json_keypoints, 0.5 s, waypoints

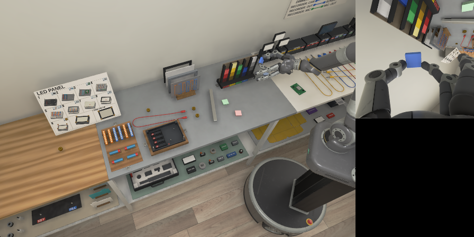R 530 -334 308, 93 -13 -33, 4 97 -25, 36, tips 0 -33 176, 30 110 168, 0 27 178, -30 109 168. Base. Camera 571 852 1334, 22 -50 -84, -92 -40 0
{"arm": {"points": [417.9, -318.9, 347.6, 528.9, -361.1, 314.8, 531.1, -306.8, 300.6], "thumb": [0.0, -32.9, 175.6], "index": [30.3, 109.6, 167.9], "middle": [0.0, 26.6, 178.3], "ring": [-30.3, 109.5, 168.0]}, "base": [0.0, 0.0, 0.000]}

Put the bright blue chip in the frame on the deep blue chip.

{"arm": {"points": [488.5, -336.3, 264.0, 576.2, -420.6, 260.9, 599.0, -386.8, 257.4], "thumb": [0.0, -29.1, 174.6], "index": [30.3, 109.4, 168.1], "middle": [0.0, 20.9, 176.8], "ring": [-30.3, 109.1, 168.4]}}
